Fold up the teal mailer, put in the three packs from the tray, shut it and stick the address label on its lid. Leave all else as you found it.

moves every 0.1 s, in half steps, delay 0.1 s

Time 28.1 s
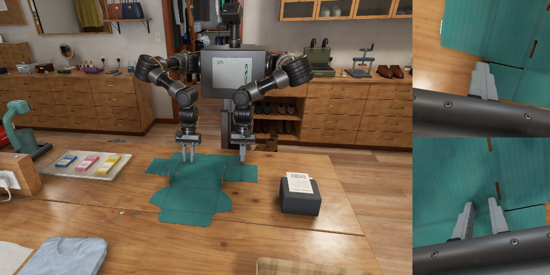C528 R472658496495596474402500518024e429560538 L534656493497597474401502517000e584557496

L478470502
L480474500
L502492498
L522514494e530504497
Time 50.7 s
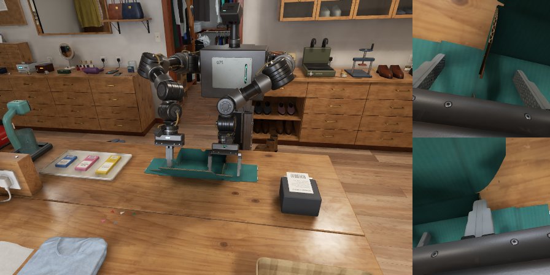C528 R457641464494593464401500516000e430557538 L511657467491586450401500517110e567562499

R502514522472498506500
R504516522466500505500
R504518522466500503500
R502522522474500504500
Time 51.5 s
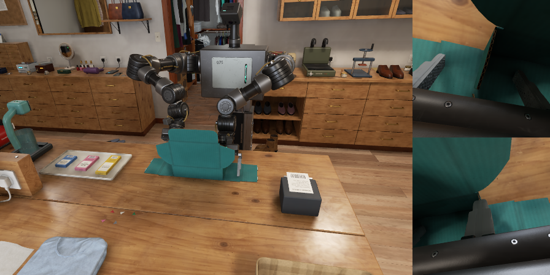C528 R458641473489573433401500516000e417561545 L511657467491586450401500517110e567562499

hold
hold
hold
L500524498500498500500
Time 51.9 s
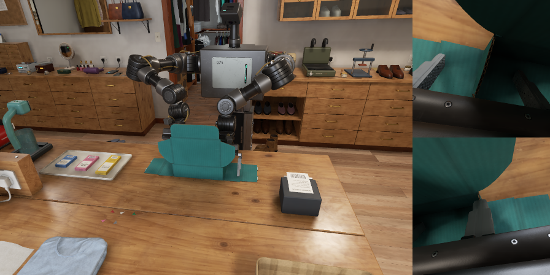C528 R459642474490573433401500515000e416561545 L511657467491586450401500517110e567562499

L498516500500500500460
L498514500500500500460
L498514500500500500460
L498514500500500500460
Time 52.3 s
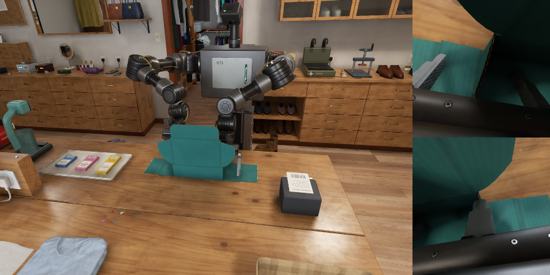C528 R459642474490573433401500515000e416561545 L512657467491586450401500517093e567562499

R498518496 L496514498498500500460
L496514496498500500460
L498514496498500500460
L498514496498498500460
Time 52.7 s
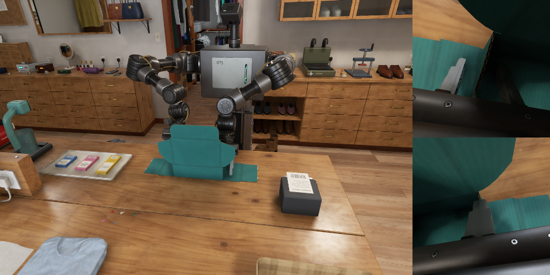C528 R459642474490573433401500515000e416561545 L511657467491587451402500518035e567562499

L498514496498498500465
L498514496
L498514496496500500500
hold
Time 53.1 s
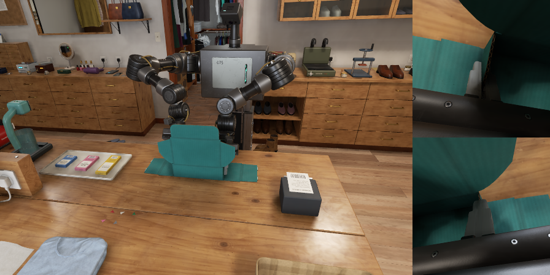C528 R459642474490573433401500515000e416561545 L511657468492586450401500517002e567562499

hold
L498524496
R492514498504500500500 L498532496498500500500
R474496516510500498500
R449478535516502498500 L498534496
R425476543520504496500
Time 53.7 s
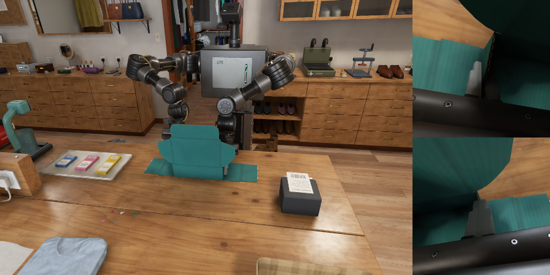C528 R456640477490576436401500515000e412558549 L511657468492586450401500517002e567562499

R409494542522502496500e439476557
R395516530520502496500e437492561
R394534518514500498500
R396550512512500498500
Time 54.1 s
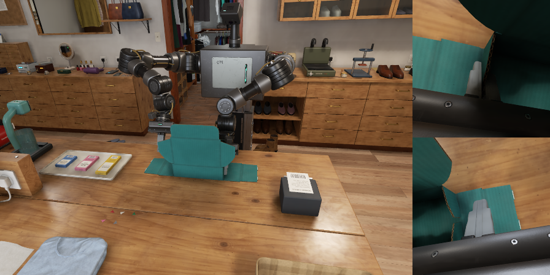C528 R438639486491584446401500517000e400556561 L511657468492586450401500517002e567562499

R408558508510500498500
R440560503
R474556498
R496538494502500500500
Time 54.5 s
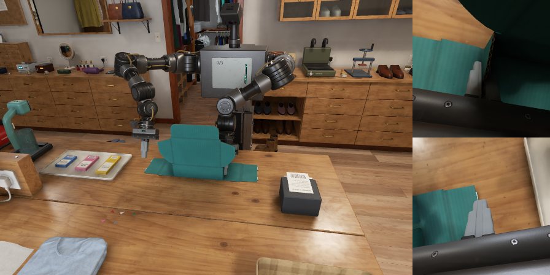C528 R423650488492586450401500517000e394563566 L511657468492586450401500517002e567562499

hold
R500506494
hold
hold
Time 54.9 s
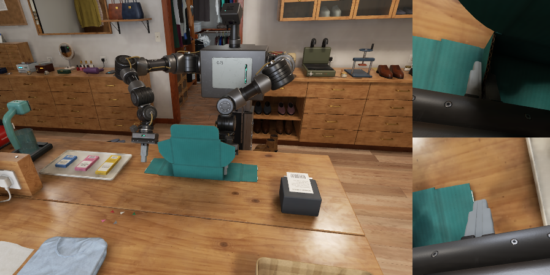C528 R423653488492587451401500517000e395564566 L511657468492586450401500517002e567562499

R498522494502504506500
R498536494502508512500
R500538494502506512500
R502528494
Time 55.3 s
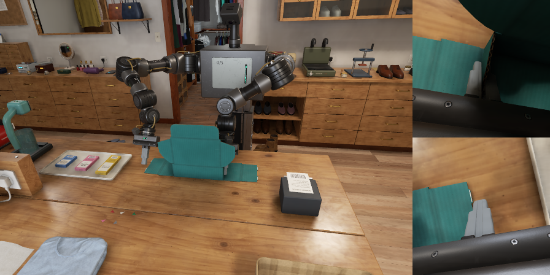C528 R423657488485586452402494520000e397567562 L511657468492586450401500517002e567562499

R512516492e514500482
R520508490
R522506490
R516502490502500498500
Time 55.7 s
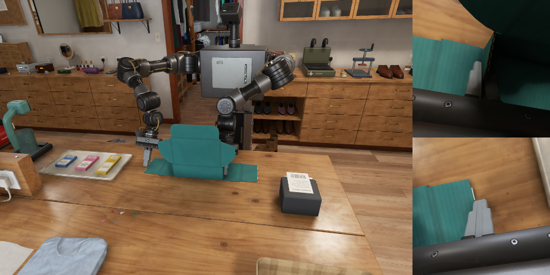C528 R425658488483586452403492521000e400566559 L511657468492586450401500517002e567562499

R514496490
R514488490
R516478490
R518472490
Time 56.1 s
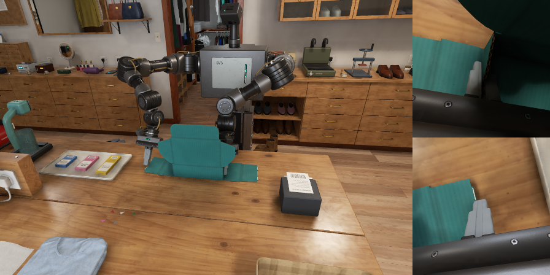C528 R425655488482586452403492522000e400564559 L511657468492586450401500517002e567562499

R522466488
R520470490
R496494492498494490500
R470524495498490484500
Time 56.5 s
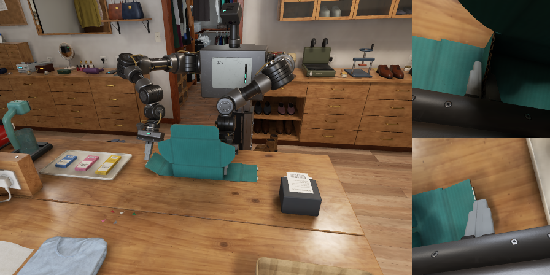C528 R427649488485586452402494520000e400561560 L511657468492586450401500517002e566562499

R468550497498492486500
R484556496
R506540494
R516516492 L498534496
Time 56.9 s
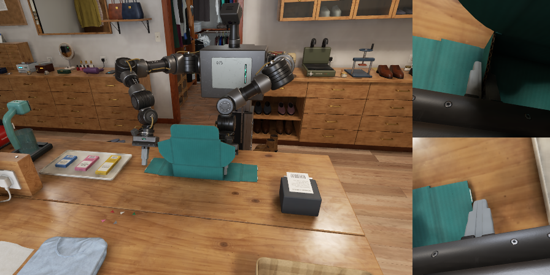C528 R423658488491587451401500517000e395567565 L511657468492586450401500517002e567562499

R518496492500498496500
R512486492500496492500
R520472490498492484500
R532464489498488480500e486484520
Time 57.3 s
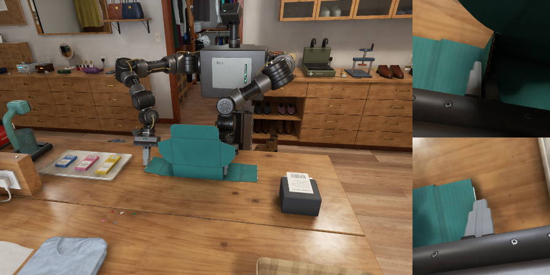C528 R425655488496586450401504515000e394567566 L511657468492586450401500517002e567562499

R542464487496486476500e488484518
R550472485496486476500 L496534496
R558486483498486478500
R562498483500488482500
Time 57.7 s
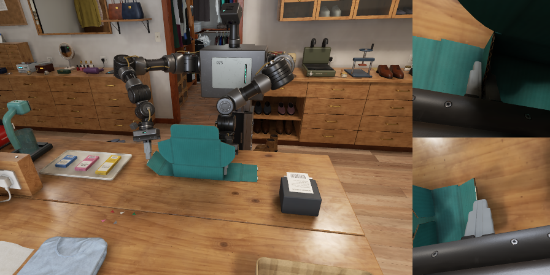C528 R432646487512584447402518507000e392564569 L511657468492586450401500517002e567562499

R552514483
R534518487
R514532492500498498500
R500542494
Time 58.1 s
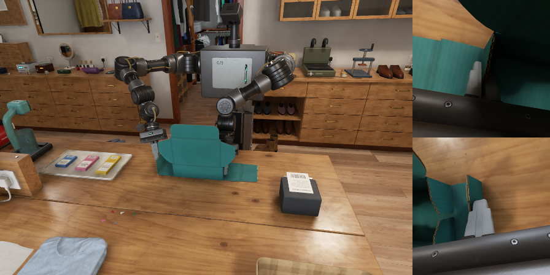C528 R440649485517583448403522504000e394567566 L511657468492586450401500517002e567562499

R498522496
R508488492
R520468490502500502500
R528464490502502502500
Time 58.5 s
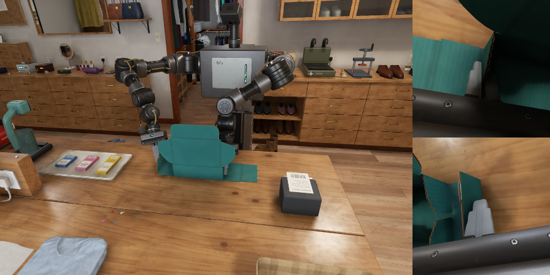C528 R441649485517584448403522504000e395566565 L511657468492586450401500517002e567562499

R534466489502502504500
R538472489502502504512
R540478487502502504500
R538486487502502504523
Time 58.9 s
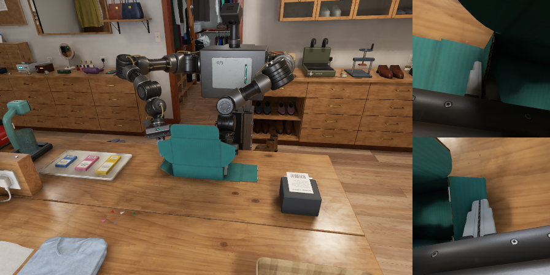C528 R448642483513584448402519506012e399561561 L511657468492586450401500517002e567562499

R536494487e528484472
R534500489502500500512e524490476
R532506489e522496478
R526514488e520502480
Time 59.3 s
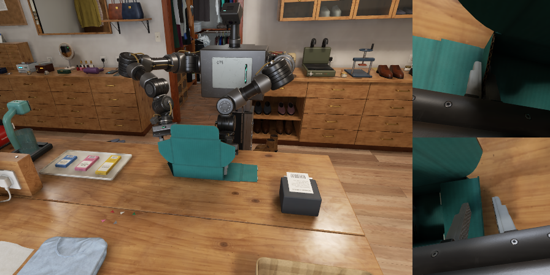C528 R455640482512584448402518507036e403559557 L511657468492586450401500517002e566562499

R516514490
hold
R498510494
hold
hold
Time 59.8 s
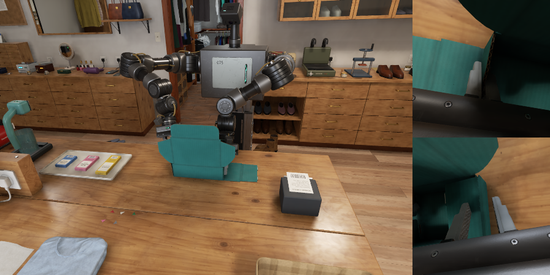C528 R458641481513584448402519506036e406559554 L511657468492586450401500517002e566562499

R510516488500504508506
R520522482500508516500
R522534476498512520500
R514540472496514522486
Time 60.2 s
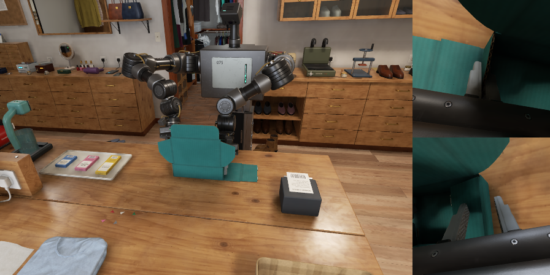C528 R462643480503584446401511511042e413559548 L511657468492586450401500517002e566562499

R502546472496512520500
R496544474498510516475
R490540480
R492532484500502502490
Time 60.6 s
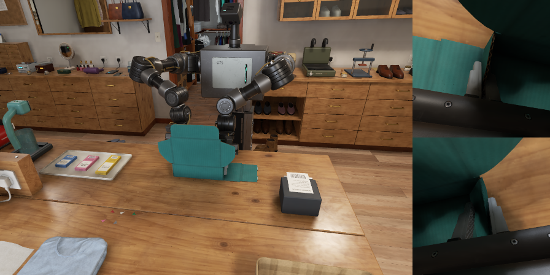C528 R461649477490583445402500518021e422563542 L511657468492586450401500517002e567562499

R490532486
R490528488502500498491
R492522490
hold
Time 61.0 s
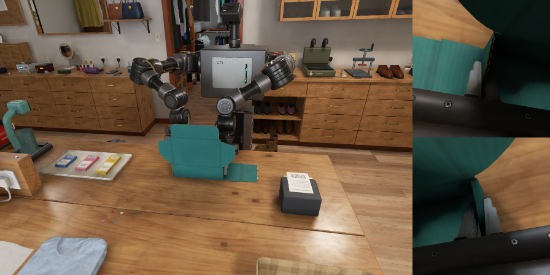C528 R460652476490583445402500517010e420564542 L511657468492586450401500517002e567562499

hold
R498518488
R498524486
R496528484
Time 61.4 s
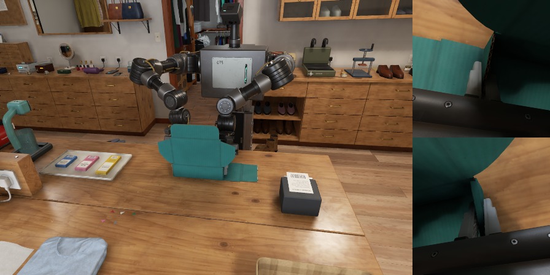C528 R460652476490583445402500518010e421565542 L511657468492586450401500517002e566562499

R496532486500500500500
R498534488498498500503
R498538490498498500497
R498544490
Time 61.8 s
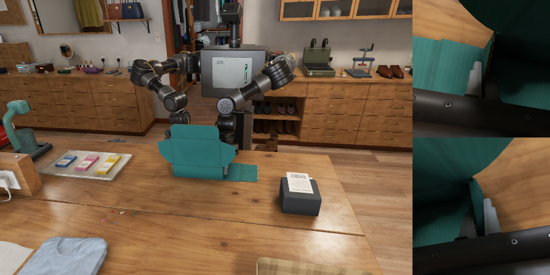C528 R460655475490583444401500517012e421567542 L511657468492586450401500517002e566562499

R496544490496500500497
R498546490
R498548490
R498542490
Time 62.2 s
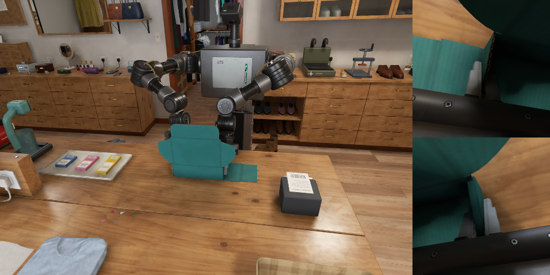C528 R460656476490584446402500518010e421567541 L511657468492586450401500517002e566562499

hold
hold
R498538488488498502514 L498534494500500500522
hold
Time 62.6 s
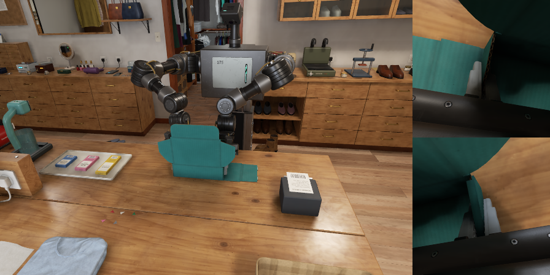C528 R460656476491585448402500518023e421567541 L511657468492586450401500517002e566563499

hold
hold
L500534494
hold
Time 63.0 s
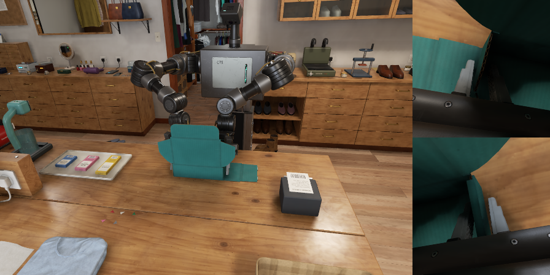C528 R460656476491585448402501518024e421567541 L511657468491586451401499517024e567563499

L502510494
L504470496496500500500e500464504
L504428496494500500500e510438506
L504398498e516418510
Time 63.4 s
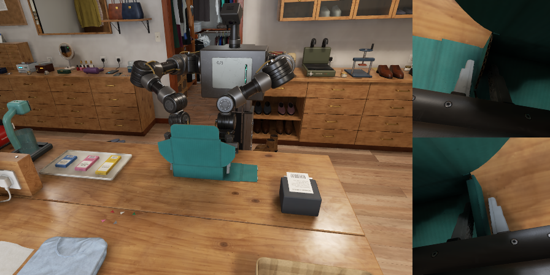C528 R460656476491585448402500518024e421567542 L512651468491586449402500517024e567556500

R496524490488500502540 L518412500496500500476e530432507
R496504494496500502500 L542444497498500500500e548448501
R498496504504500500500 L570480495502500500500
R504496516512500498500 L594502498504500498500
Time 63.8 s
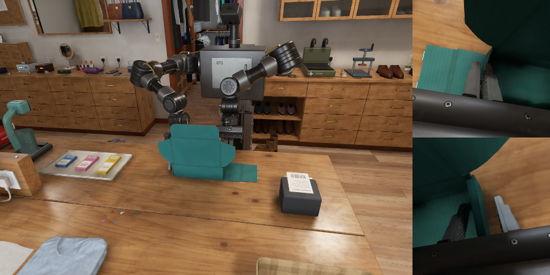C528 R460656476492587451402500517056e422566541 L519638468491585448402500517000e577545500

R506500528516500498500e508484496 L606514502504500498500
R506504528516500498500 L606522502504500500500
R502506520510500498500 L602534496
R500508510506500498500 L594550490
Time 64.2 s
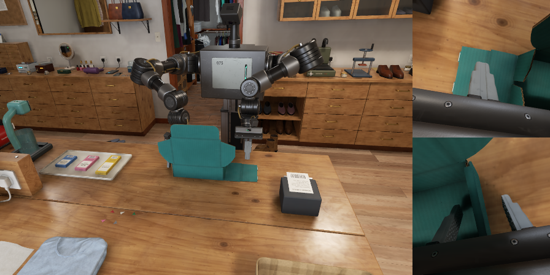C528 R461656481493592461402500518064e422564541 L541641468491586450402500517000e597547497

R500514502 L572558489
R500528500 L542556495e530536495
R500532502 L514542500
hold
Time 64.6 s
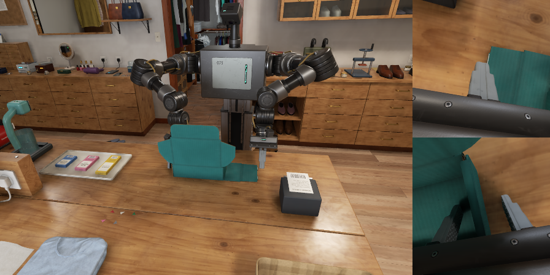C528 R461658481494592461402501518063e422565541 L551651467491586450402500518000e606554496

hold
L498504494
R500528502
hold
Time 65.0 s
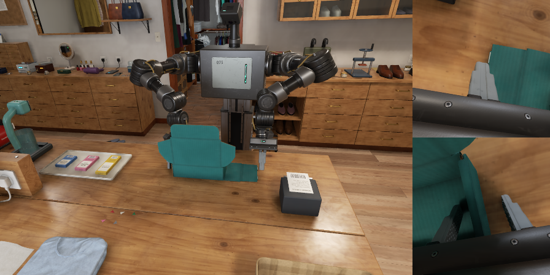C528 R461658481495591460402503518063e421566542 L551652467491586450402500517000e606555496

hold
L498504494
L496506492
hold
hold
